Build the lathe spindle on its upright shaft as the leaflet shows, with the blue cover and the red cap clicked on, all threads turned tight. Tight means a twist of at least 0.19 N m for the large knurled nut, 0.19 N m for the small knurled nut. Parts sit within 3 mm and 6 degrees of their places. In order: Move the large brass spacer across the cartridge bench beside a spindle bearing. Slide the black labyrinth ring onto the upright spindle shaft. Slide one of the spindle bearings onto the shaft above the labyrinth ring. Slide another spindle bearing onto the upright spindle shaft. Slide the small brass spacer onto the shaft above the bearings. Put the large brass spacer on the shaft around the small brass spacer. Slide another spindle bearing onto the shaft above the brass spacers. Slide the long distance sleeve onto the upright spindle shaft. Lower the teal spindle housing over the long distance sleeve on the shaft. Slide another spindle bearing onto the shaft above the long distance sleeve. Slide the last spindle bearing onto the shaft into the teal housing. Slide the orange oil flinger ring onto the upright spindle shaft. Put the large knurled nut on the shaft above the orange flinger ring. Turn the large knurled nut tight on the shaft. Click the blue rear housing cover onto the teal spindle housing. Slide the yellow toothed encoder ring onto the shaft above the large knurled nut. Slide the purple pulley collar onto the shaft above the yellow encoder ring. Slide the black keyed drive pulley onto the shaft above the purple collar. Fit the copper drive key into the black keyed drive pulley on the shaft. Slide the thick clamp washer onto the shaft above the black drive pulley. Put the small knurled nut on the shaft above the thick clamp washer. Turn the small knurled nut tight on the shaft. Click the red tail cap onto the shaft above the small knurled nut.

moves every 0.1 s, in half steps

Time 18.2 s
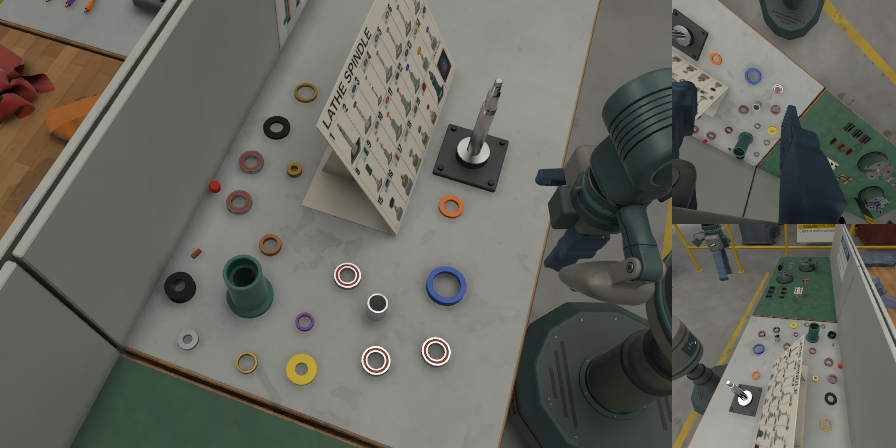C562 R564663324499600500499500400090e655578339

R502498502
R498506512
R492518528500500498500
R485534546498500496500
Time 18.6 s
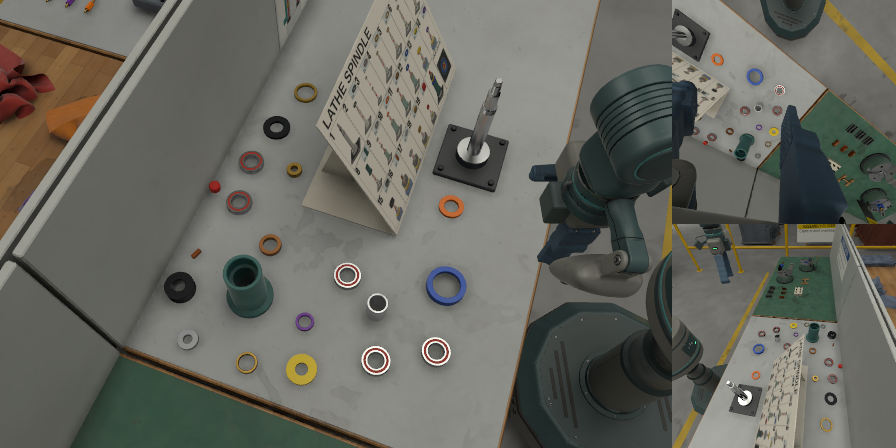C562 R563666328501600500499500400090e654579340

R477548562498500496500
R473558578498502496500
R471564586500502496500
R472568591500500496500
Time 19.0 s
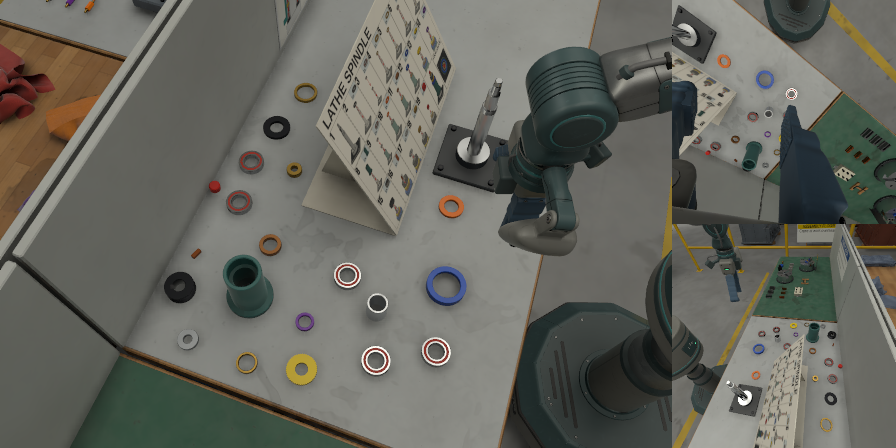C562 R556679345505600498498498400090e644583344

R472568589498500496474
R472570589498500498500
R472570589498500498500
R474570589498500498500
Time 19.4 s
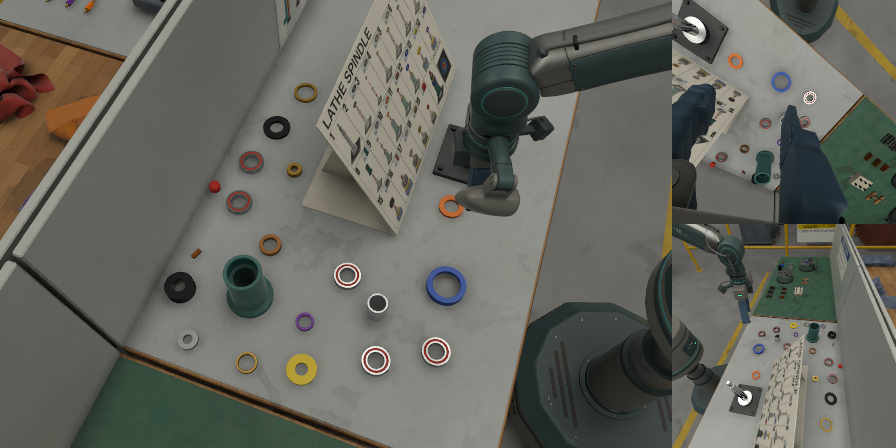C562 R549695364508600495498495400065e631590353

R476572589498500498500
R480570579
R484562566500500500500
R491540542
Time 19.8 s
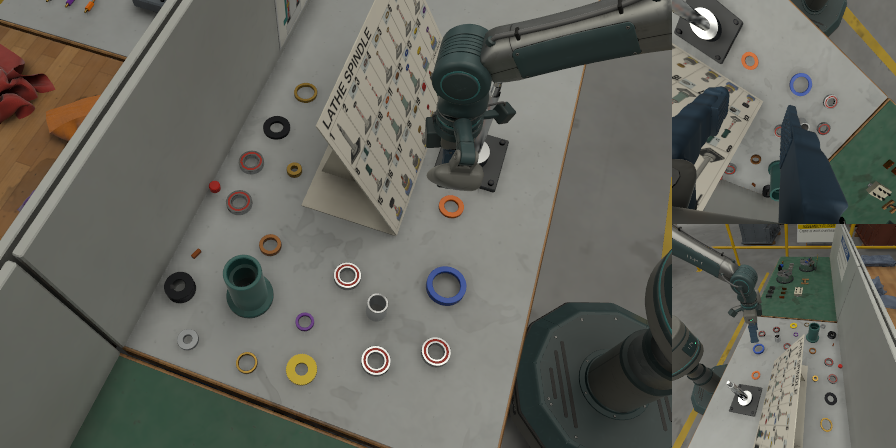C562 R545710381509599493498493400064e620600362

R496516516
hold
hold
hold
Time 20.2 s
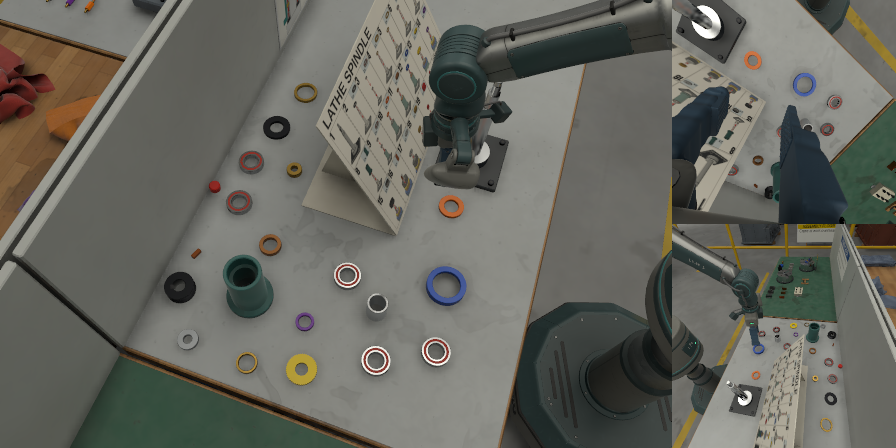C562 R544711382509599494498494400064e619602364

hold
hold
R504494496
hold
hold
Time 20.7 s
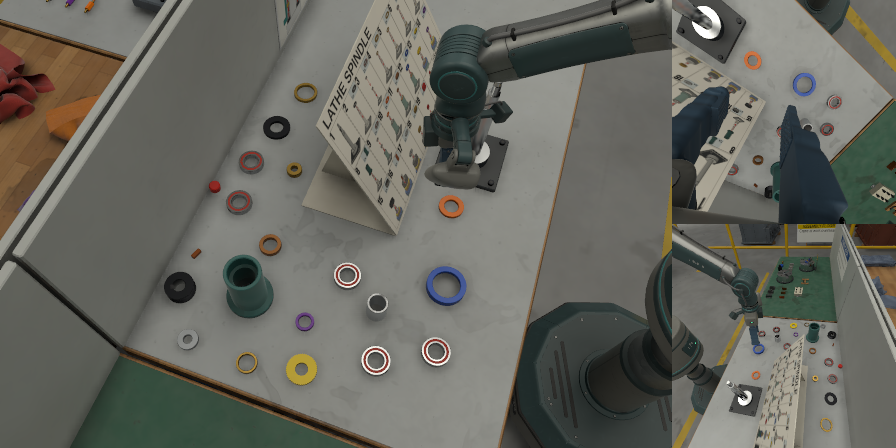C562 R544710381509599494498494400064e619601363

hold
R502496498
R502486498e496494502
R502470498e496478502
R502456500e496464502
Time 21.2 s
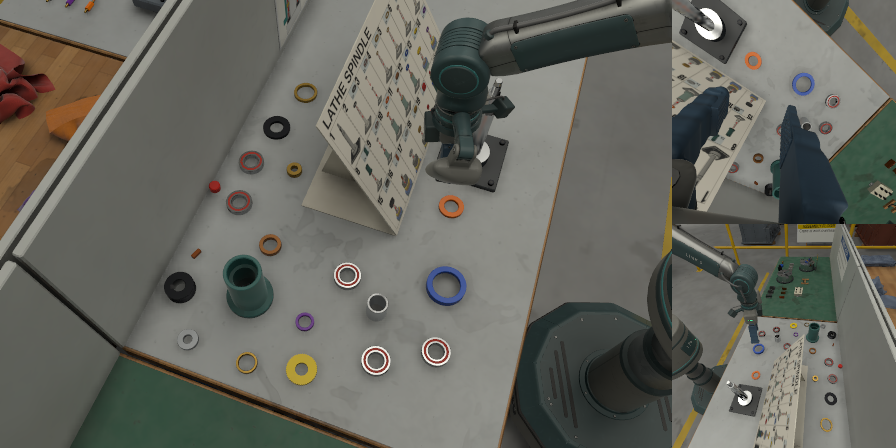C562 R544706381509599494498494400064e619599363

R504446500e498458502
R504444498e498458500
R502450498e496462500
R502458498e494464502
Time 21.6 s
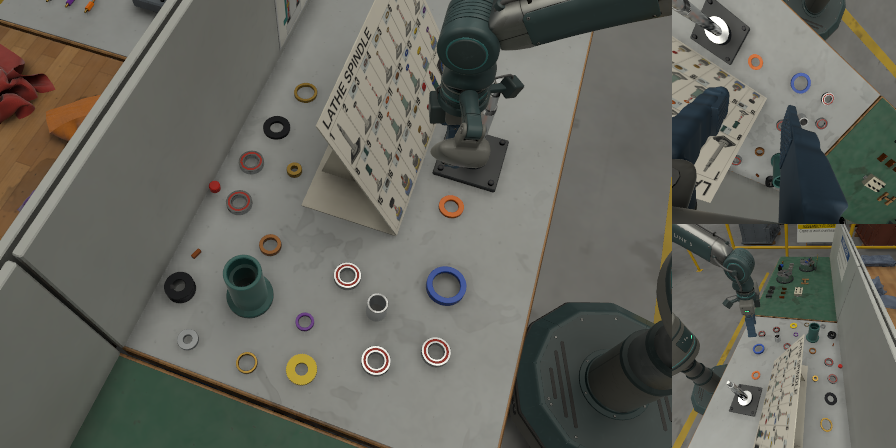C562 R545695381509599494498494400064e620589363

R502464498e492466502
R502476498e490474502
hold
hold
